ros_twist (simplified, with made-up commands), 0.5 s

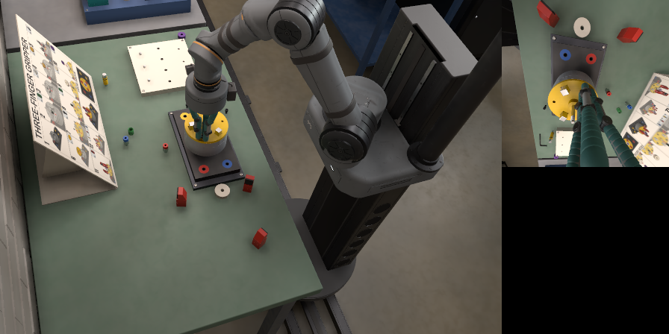R 413 -122 112, 0 0 -100, 62 79 0, 8. Base. Camera 679 626 1138, -28 -49 -82, -93 33 12

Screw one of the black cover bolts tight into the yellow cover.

twist: {linear: {x: 0.000, y: -0.001, z: -0.001}, angular: {x: 0.01, y: 0.00, z: 0.60}}
gripper: {position: 0.017}
cmd_vel: {linear: {x: 0.000, y: 0.000}, angular: {z: 0.000}}
